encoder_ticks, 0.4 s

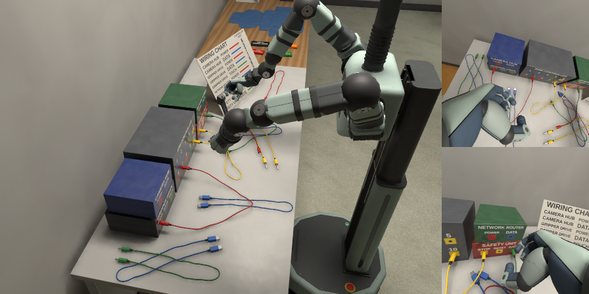R joints 138 -8 3 119 4 30 59, 560 -147 988, 35 45 -82, 79 -61 0, 14, tips 14 20 90, 14 58 91, 5 37 62, -8 34 56. L joints 167 40 -8 98 5 -53 31, 478 316 1151, -11 -84 -52, -64 -34 69, 14, tips 14 -21 90, 14 -58 91, 5 -36 62, -8 -33 55. Torso joints 763. Base. Camera 299 1187 1867, 17 -74 -65, -98 -21 -1
3617,1962,2081,3397,2093,2390,2721,14,14,20,90,14,58,91,5,37,62,-8,34,56,3954,2498,1957,3165,2105,1446,2405,14,14,-21,90,14,-58,91,5,-36,62,-8,-33,55,763,0,0,2048

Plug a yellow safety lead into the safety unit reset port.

3617,1966,2078,3399,2088,2392,2717,14,14,20,90,14,58,92,6,36,63,-8,34,56,3956,2495,1959,3169,2106,1449,2408,14,14,-21,91,14,-58,91,5,-36,63,-8,-33,55,763,5,53,2048
